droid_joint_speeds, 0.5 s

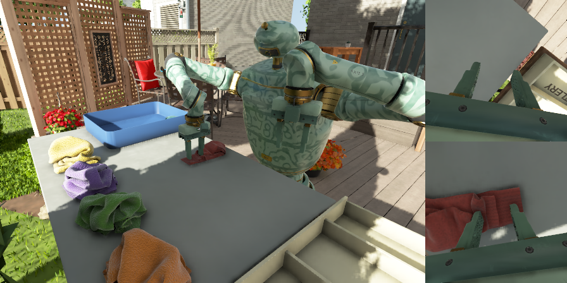R joints 130 22 -114 106 -99 83 -37, 503 -72 826, 0 -1 -100, 100 1 0, 44. L joints 135 65 -90 120 160 -131 127, 444 288 972, 0 0 -100, -35 94 0, 50. Torso joints 152. Base. Camera 975 620 1232, -58 -72 -39, -78 62 1

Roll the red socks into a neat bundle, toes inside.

[-0.02, 0.00, -0.01, 0.00, -0.02, -0.02, 0.01, 0.60, 0.00, 0.00, 0.00, 0.00, 0.00, 0.00, 0.00, 0.54, 0.000, 0.000, 0.000, 0.000]
